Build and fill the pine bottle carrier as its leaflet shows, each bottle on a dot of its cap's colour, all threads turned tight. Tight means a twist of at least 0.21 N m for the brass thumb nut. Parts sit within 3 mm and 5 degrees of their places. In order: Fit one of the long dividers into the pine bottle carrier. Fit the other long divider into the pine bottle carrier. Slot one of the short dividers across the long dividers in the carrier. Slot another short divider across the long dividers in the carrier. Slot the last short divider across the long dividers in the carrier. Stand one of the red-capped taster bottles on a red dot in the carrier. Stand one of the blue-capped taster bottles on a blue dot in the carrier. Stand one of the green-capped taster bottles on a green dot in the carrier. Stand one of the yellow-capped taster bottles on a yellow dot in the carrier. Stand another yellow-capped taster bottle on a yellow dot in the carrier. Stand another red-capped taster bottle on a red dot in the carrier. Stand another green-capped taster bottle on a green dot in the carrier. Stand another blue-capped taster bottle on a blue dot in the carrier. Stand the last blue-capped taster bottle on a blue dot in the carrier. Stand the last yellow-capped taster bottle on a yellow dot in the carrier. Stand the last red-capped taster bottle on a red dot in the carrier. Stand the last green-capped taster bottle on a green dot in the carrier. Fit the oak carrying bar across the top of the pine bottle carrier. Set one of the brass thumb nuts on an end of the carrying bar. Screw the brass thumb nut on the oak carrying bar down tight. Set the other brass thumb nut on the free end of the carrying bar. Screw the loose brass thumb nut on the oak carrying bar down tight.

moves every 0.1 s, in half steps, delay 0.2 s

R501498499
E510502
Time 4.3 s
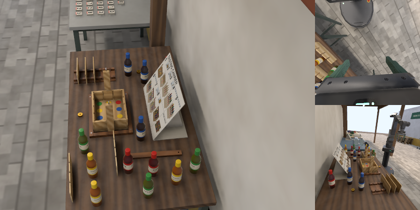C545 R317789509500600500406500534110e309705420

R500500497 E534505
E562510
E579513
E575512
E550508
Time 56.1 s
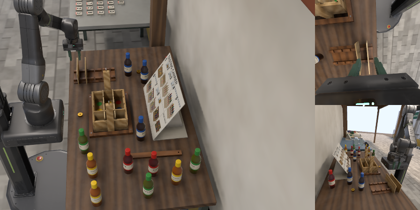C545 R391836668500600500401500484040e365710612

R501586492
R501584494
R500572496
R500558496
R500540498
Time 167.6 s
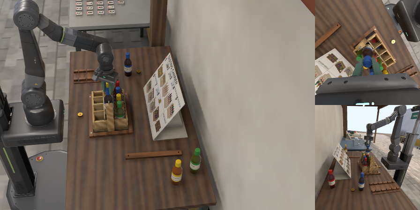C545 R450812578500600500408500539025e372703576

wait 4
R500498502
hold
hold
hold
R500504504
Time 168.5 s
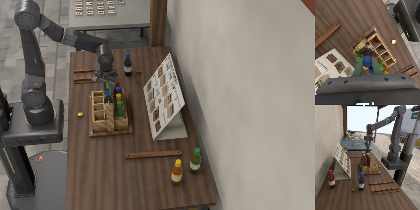C545 R450813578500600500408500539025e373703576

R499512508500500498500
R499516506
R498520502
R498532500
R498544500
R498554500
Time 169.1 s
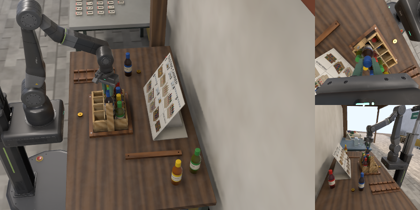C545 R450818579501600500408501539025e377704577

R498558500
R498554500
R498546500
R498530500
R498514500
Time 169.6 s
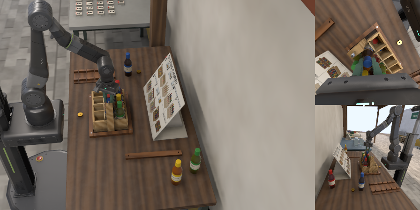C545 R450832579501600500408501539025e386706580

R498504500
hold
hold
R498498500
hold
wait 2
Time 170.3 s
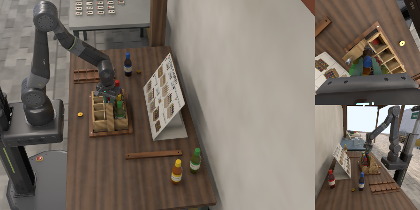C545 R450836579501600500408501539025e390707581

R500500500500500500525
hold
hold
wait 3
R498490500
R496470500
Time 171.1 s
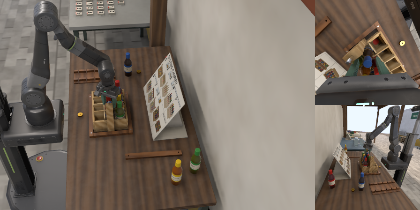C545 R450837579501600500408501539050e390707581

R497452506
R502442520
R506444541
R509456567
R513466590
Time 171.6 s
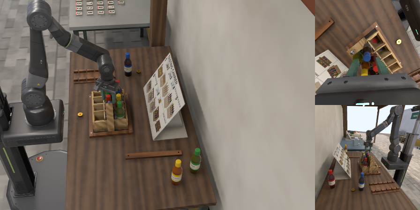C545 R451826582501600500408501539050e381705580

R516472600
R515472602
R513470602
R513470602
R515476602
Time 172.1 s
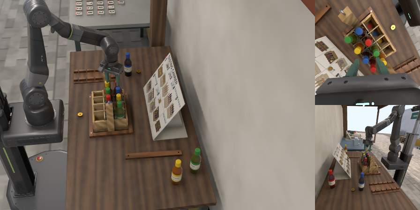C545 R454816608501600499408501539050e381705586

R515484602
R515496604
R515506604
R515512604
R515514604502500502500
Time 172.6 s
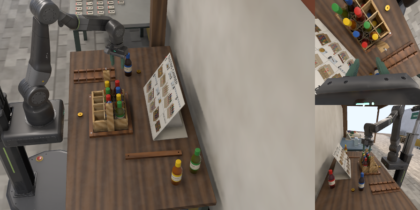C545 R459812637501600499408501539050e388710599

R515514604
R513514604
R513514604
R514514600
R514514596
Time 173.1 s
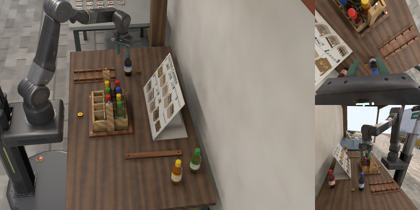C545 R463816666500600499408500539050e397720618

R511518584
R508530559
R504534535
R503526514
R500516502
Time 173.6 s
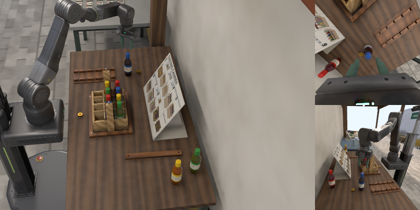C545 R467823689500600499408500539050e403731632

hold
hold
hold
hold
hold
R498496496
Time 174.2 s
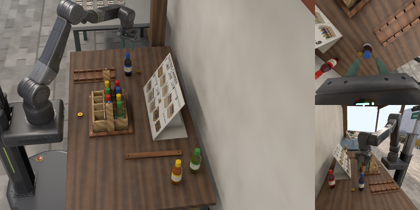C545 R467826690500600500408500539050e403732632

hold
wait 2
R496518496
R497540494
R499552494
R498552496
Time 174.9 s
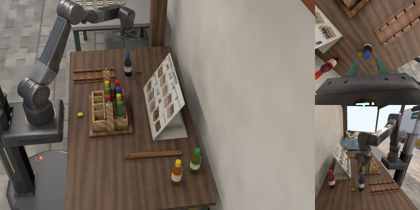C545 R467829689500600500408500539050e404733633

R498538498
R498522498
hold
hold
R498498498
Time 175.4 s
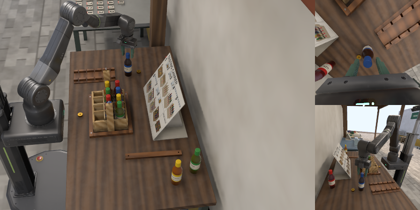C545 R467840689500600500408500539050e406736635

hold
R498498498500502500460
R498498498500500500460
R498498498500500500460
hold
R498498498500500498460
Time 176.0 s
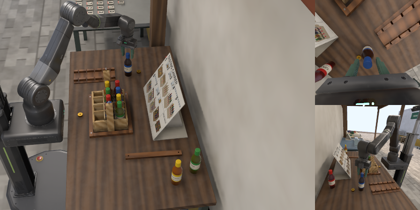C545 R467840689500600500408500539050e406736636

R498498498500500498475
R498494496500500500500
R497474492
R496450483
R490434461
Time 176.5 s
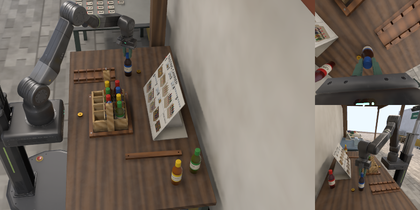C545 R467840689500600500408500540025e405735635

R484424438
R484420424
R486422420
R490424419
R494424419
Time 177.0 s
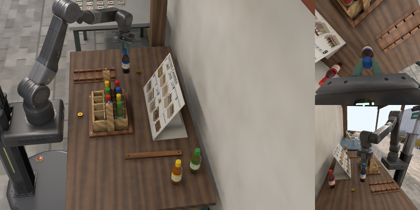C545 R464821674500600500408500540025e398721620

R497422417
R497424417
R496424419
R496426419
R494442419
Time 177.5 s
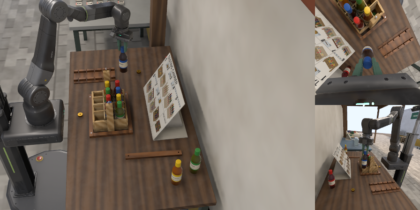C545 R463801652500600500408500540025e389711602

R493462417
R490480406
R483490396
R473496393
R465496396
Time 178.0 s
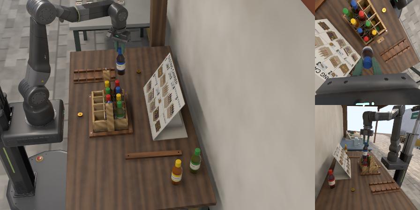C545 R461790628500600500408500540025e379705588

R452496402
R441498409
R430500418
R423502428
R429514444
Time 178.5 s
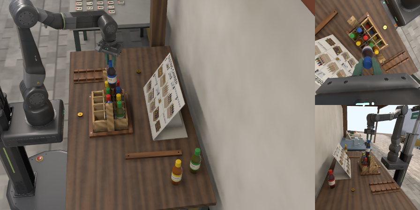C545 R448791601500600500408500540025e362702575

R444530462
R468554481
R487572493
R496574498
R500562500
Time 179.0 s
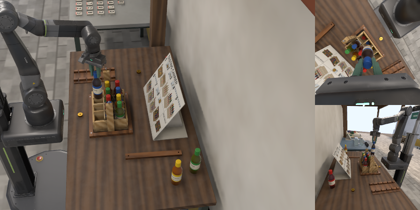C545 R434800590500600500408500540025e354702571

R500542500
R498522500
R498506500
hold
hold
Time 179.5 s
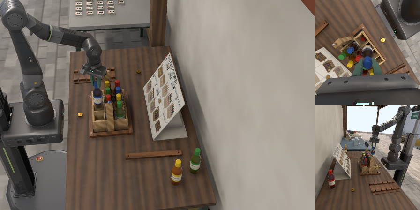C545 R434814590500600500408500540025e360702573

hold
R500498500
R502500502
hold
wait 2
R498504500
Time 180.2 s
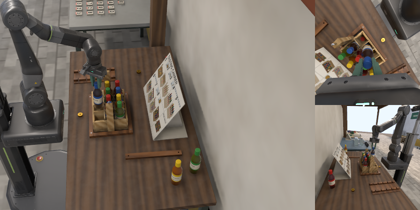C545 R434814590500600500408500540025e360702574

R500512500
R500516500
R500520500
R500532500
R498544500
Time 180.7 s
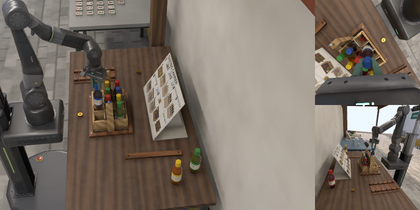C545 R434818590500600500408500540025e363702575

R498554500
R500558500
R500554500
R498546498
R498530498
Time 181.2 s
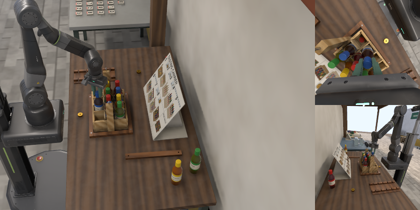C545 R434833590500600500408500540025e375704581

R498514500
R498504500
hold
hold
R500498500
hold
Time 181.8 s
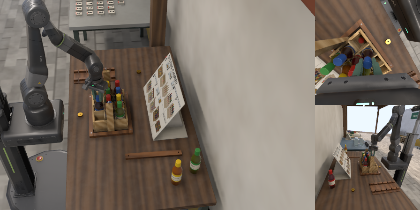C545 R434838590500600500408500540025e380705583

hold
hold
R498500500500500500525
hold
hold
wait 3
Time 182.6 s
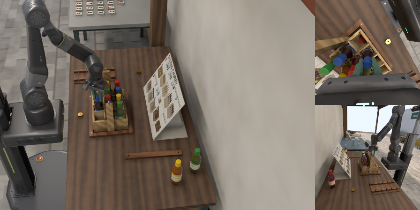C545 R434838590500600500408500540037e380705583

R500490500
R500470500
R502448496
R511430487500502500500
R523420476502506500500
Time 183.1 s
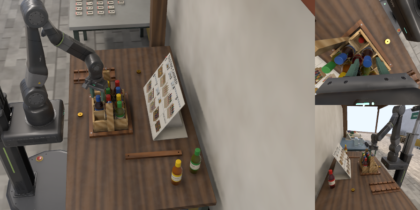C545 R434833590500600500408500540050e374703580

R531418469502508500500
R540430462502512498500
R549456453502516498500
R560480444502520498500
R571494435504526496500
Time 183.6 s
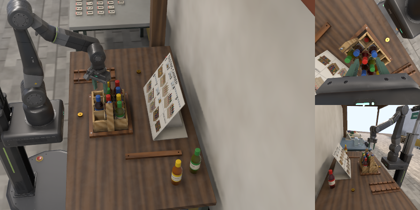C545 R442813582501600502412500547050e367702575

R578498430504532496500
R578500428505534494500
R576500430505534494500
R573502433505536492500
R571504435503536492500
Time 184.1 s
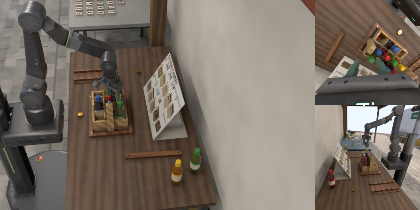C545 R463812564505600506428499569050e384705573

R569506437503536492500
R567506437503536492500
R565506438503536492500
R565506438503536492500
R567506439501536492500
